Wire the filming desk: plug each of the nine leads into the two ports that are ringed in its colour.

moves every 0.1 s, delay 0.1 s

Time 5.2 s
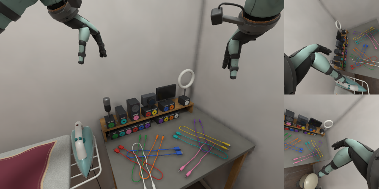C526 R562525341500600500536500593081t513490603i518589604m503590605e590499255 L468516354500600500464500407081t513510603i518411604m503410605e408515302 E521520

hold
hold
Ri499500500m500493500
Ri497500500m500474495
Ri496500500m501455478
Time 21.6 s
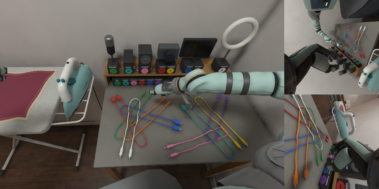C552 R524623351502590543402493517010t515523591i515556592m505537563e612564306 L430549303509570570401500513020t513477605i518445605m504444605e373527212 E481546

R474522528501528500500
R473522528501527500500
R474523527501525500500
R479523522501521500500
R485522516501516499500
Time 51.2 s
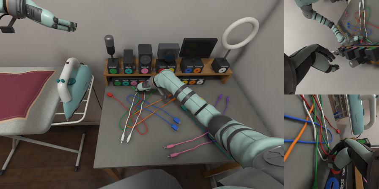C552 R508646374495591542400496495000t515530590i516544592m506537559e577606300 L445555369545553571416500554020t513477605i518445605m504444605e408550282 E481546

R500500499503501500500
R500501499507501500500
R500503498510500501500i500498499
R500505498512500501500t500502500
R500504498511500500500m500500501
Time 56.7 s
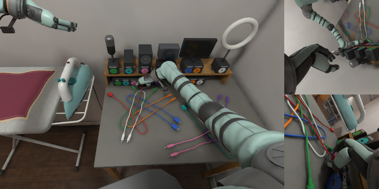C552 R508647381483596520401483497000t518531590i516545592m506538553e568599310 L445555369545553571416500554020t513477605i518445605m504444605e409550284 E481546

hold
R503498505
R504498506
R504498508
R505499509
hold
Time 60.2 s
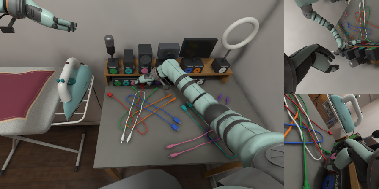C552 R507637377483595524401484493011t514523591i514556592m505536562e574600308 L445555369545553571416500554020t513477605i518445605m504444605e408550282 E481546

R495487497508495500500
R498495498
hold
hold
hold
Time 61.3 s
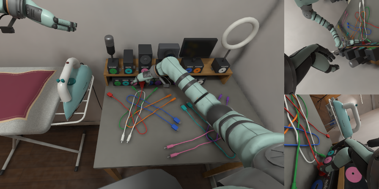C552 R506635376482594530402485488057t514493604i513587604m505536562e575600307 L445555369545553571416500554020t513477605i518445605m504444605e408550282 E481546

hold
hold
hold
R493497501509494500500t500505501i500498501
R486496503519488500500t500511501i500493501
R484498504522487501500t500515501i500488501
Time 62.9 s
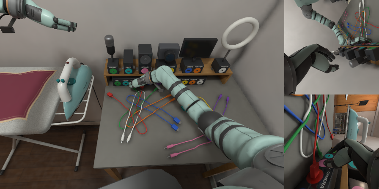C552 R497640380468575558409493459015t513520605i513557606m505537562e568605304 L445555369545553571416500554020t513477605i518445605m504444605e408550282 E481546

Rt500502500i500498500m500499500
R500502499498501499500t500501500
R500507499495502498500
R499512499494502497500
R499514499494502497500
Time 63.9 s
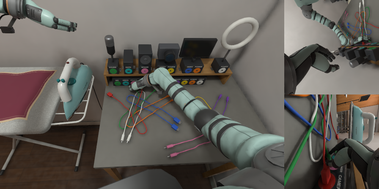C552 R497648381473581553408494462011t510523604i513556606m505536562e565604306 L445555369545553571416500554020t513477605i518445605m504444605e408550283 E481546

R500501500t503499501
Rt503501501i499496500
Rt503504501i500494500
Ri500493499
Rt503506500i501493500m500501500
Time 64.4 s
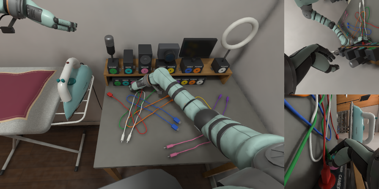C552 R497648380473581553408494462007t510525605i513552606m505536562e565604306 L445555369545553571416500554020t513477605i518445605m504444605e408550283 E481546

Rt503507500i501494500
Rt503507500i501493500
Rt503504499i501495498
Rt503510497i502489496m500500499
Rt504516494i503484493m500500497
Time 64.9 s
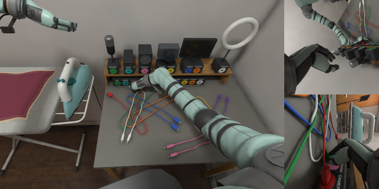C552 R497647380473581552408493462002t510528605i513548606m505537561e565604306 L445555369545553571416500554020t513477605i518445605m504444605e409550283 E481546

Rt504517494i503482493
Rt504517494i504481492m500500497
R501498498m500500497
R501492495
R501483489
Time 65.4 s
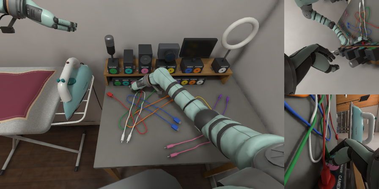C552 R497646379473581552408493462001t511529605i513548606m505537557e566604305 L445556369545554571416500554020t513477605i518445605m504444605e409550282 E481546

R501476483t502512496i502486495m500500498
R501478483t502510497i502488496m500500498
R501484486t502512496i502486495m500500498
R501490493t502511497i502488496m500500498
R500496498t502509498i502491497m500500498
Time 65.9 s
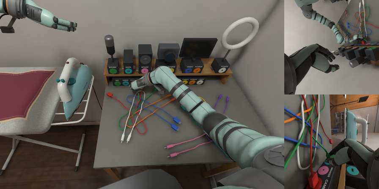C552 R497638373473581553408493462002t511528605i513547606m505537555e573605302 L445555369545553571416500554020t513477605i518445605m504444605e408550283 E481546

hold
hold
R495494498500502500500e493502499
R487490497501504500500e490503500
R474488495502509499500e484503500
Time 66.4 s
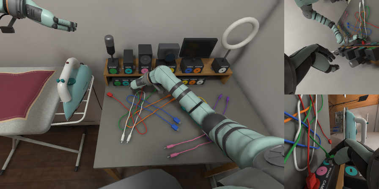C552 R493635372476580554406494467002t511528605i514548606m505537553e571606302 L445555369545554571416500554020t513477605i518445605m504444605e408550282 E481546

R464488495502513498500e475504500
R455492494503516498500e464505497
R452499493503517498500t502511496i501489496e456506493
R459506494503515498500t502513496i501488495e460504492
R472513496503513498500t503514495i502486494e474499497
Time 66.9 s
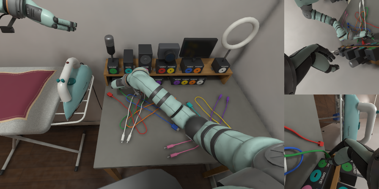C552 R473635371494579561400498492002t510528605i514547606m505537553e553609299 L445555369545553571416500554020t513477605i518445605m504444605e409550282 E481546

R490516500502508499500t503516495i502485494m500501499e492496503
R506516505501504500500t504517494i503484494e503497504
R512513509t503516495i502485495
R509509509t503511497i502490496
R505504508t503508498i500491497
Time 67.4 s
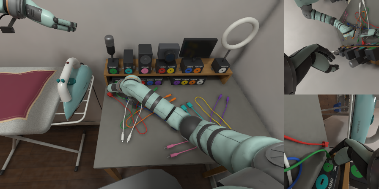C552 R473643374499578563400499500002t510529605i513548606m505538552e552607301 L445555369545553571416500554020t513477605i518445605m504444605e408550282 E481546

R502501505m500500501
hold
Rm500499501
hold
R501499499
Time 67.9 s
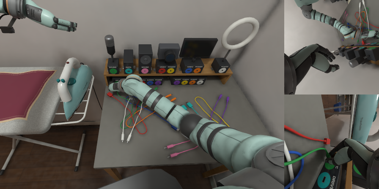C552 R474644375500578563400499500002t511528605i514548606m505537554e552607302 L445555369545553571416500554020t513477605i518445605m504444605e409550282 E481546

hold
R501499501502502500500
R501498503503504500500
R501498504503504500500
R501499505502503500500t501509497
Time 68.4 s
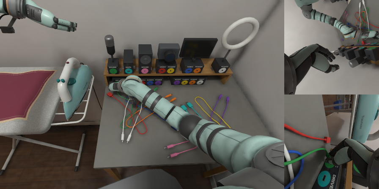C552 R474644377503575566400499505002t511528605i514548606m505537554e551607301 L445555369545553571416500554020t513477605i518445605m504444605e409550282 E481546

R500499505
R499498504
R499498504
R500498505t501510497i502490496
R501499505t501512497i502489496
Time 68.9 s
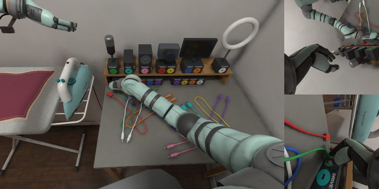C552 R474644380503575566400499506002t512527605i514547606m505537554e549606303 L445555369545553571416500554020t513477605i518445605m504444605e408550283 E481546

R501499504t501514496i502488495
Rt500516495i501486495m500501499
Rt500517494i502485494
Rt500519494i503483493
R501499502
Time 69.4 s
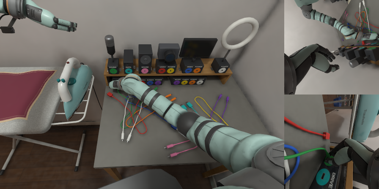C552 R474644381503575566400499506002t512528605i515546606m505538553e549605303 L445555369545553571416500554020t513477605i518445605m504444605e409550283 E481546

Rt501521492i502481491
R501499503500501500500t502524490i505478489
R501499504
R501499504499501500500
R501499505499502500500i504478489
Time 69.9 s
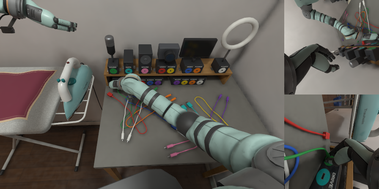C552 R473644382504576565400499507002t512528605i514546606m505538553e548605304 L445555369545553571416500554020t513477605i518445605m504444605e409550283 E481546

hold
hold
hold
R502499502t500513496i501488495
R502499501t499500500i499500500
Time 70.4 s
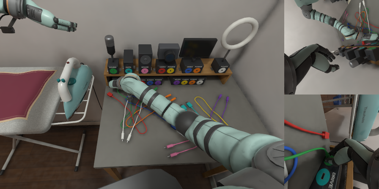C552 R473644382505576565400499508002t512528605i514546606m505538553e548605304 L445555369545553571416500554020t513477605i518445605m504444605e409550283 E481546

R502499500t500499500i500501500
R502499499t500499500i500501500
R502499498499499500500t500498500i500502500
R502498496496498500500t500498500i500502500
R502497492490495500500t501494499i500508499m500498503
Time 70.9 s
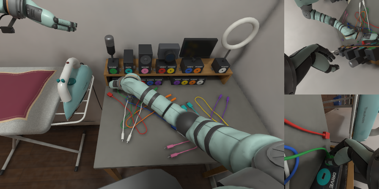C552 R474644380504578563400499507007t512525605i514550606m505538553e549605303 L445556369545553571416500554020t513477605i518445605m504444605e409550282 E481546

R502497489485492500500t501497500i499508499m500499503
R502498489485492500500t501499500i499505500m500499506
R501497491488494500500t500501500i499501500m500500505
R501498494493496500500m500501504
Rm500501503
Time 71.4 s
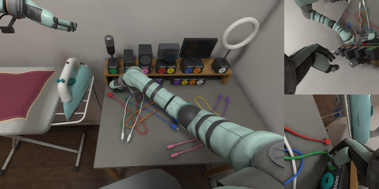C552 R474644375498590544400500495012t513523605i513556605m505537559e550601308 L445556369545553571416500554020t513477605i518445605m504444605e409550282 E481546

R501498499m500500502
hold
Rm500500501
Rm500500501
R501499499
R502499499
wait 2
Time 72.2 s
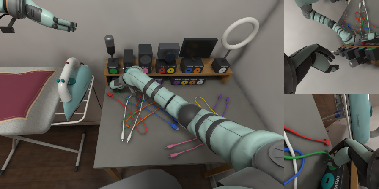C552 R475644375498590544400500495011t513523605i513556605m506537562e550601308 L445555369545553571416500554020t513477605i518445605m504444605e409550282 E481546

hold
R501498500t500505500i500495500
R501497500
Rt500505500i500495500
R501498499t500505500i501494500
Rt500505500i501495500
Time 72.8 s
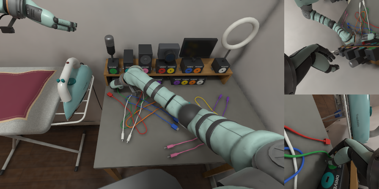C552 R475644376498590544400500495001t513529605i513549606m506537562e550600308 L445555369545553571416500554020t513477605i518445605m504444605e409550282 E481546

R501498499t500505500i501494500
Rt500505500i500499500
Rt500502499i500497499
Rt500505498i501493497
Rt501509497i502489496m500500497
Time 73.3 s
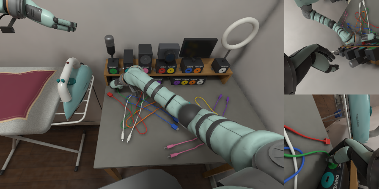C552 R475644376498590544400500495000t513532605i513547606m506537562e550600308 L445555369545553571416500554020t513477605i518445605m504444605e409550282 E481546

R500498500t501510497i502489496
R500497502i502489496
R500497505t501510496m500500497
R500498507t500511496i501489496
R501498507i501489496m500500497 L501499499
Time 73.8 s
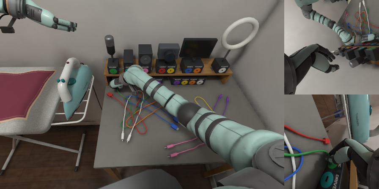C552 R474644378497590544400500495000t515533604i514545605m506537557e549599310 L445555369545553571416500554020t513477605i518445605m504444605e409550283 E481546

R501497508
Rm500500498
R502498507
Rm500500498
hold
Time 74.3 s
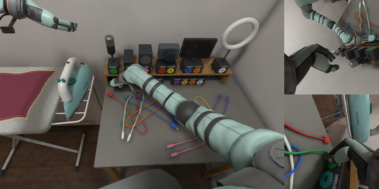C552 R474644378497590543400500495000t515533604i514545605m506537554e548598310 L445555369545553571416500554020t513477605i518445605m504444605e409550283 E481546

hold
R502497502m500501498
R502497500
R502497498
R502497496
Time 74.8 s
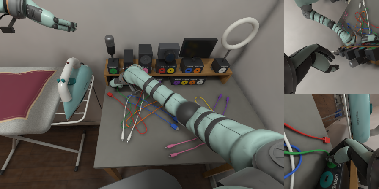C552 R474644377498590544400500495000t514533604i514545605m506538552e549599309 L445556369545553571416500554020t513477605i518445605m504444605e409550282 E481546

hold
Rt500508497i502490496
Rt500507498i502491497
Rt500506498i501492497m500500501
hold
Rt499503498i500496498m500500502
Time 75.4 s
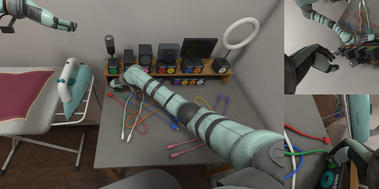C552 R475644377498590544400500495000t513533604i514546606m506538553e549600308 L445556368545553571416500554020t513477605i518445605m504444605e408551282 E481546

Rt500495500i500504500m500499505
R500496498t499490500i499509500m500499507
Rt499490501i499510500m500499504
R501498498
Rt500497500i500503500m500500502
hold
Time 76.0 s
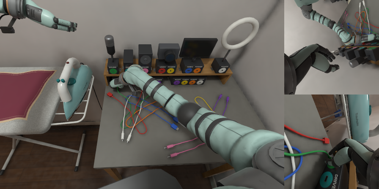C552 R474644377498590544400500495011t512523605i513556605m506537559e549600309 L445555369545553571416500554020t513477605i518445605m504444605e408551282 E481546

R500498499
R500494498m500500502
R501490497
R502484495500501500500
R504479493500502500500
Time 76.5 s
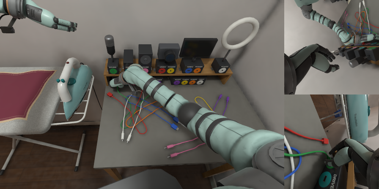C552 R475641376498590544400500495012t512523604i513556605m506537562e551600309 L445556369545553571416500554020t513477605i518445605m504444605e409551282 E481546

R513480493500505500500
R524483495500508501500
R535489498500513502500
R544495502500517502500e526513486
R549498504500518501500e525513484
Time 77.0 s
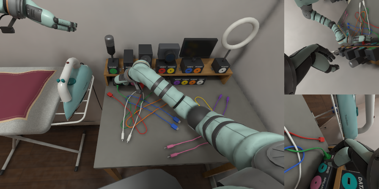C552 R487633374503590544401498512012t512523604i513556605m506537562e563605304 L445556369546553571416500554020t513477605i518445605m504444605e409551282 E481546

R550499505500519501500
R549499506501519502500
R548500505501519501500
R547501504501518501500
R545502505501517501500
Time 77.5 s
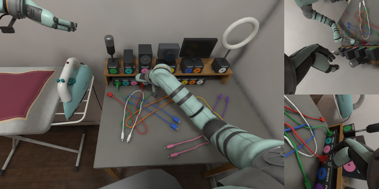C552 R514634377516590541411495546012t512523604i513556605m506537562e576610295 L445555369545553571416500554020t513477605i518445605m504444605e408550282 E481546

R535506504501513501500
R524511502501509500500
R512512500500505500500
R504510499500502500500
hold
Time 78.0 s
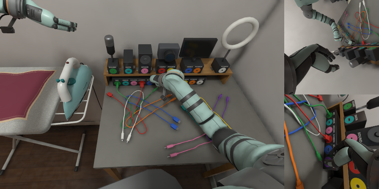C552 R529640379522590538421493561012t512523604i513556605m506537562e580612290 L445555369545553571416500554020t513477605i518445605m504444605e408550283 E481546

R499500499
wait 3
R500498499
hold
R499497499
hold
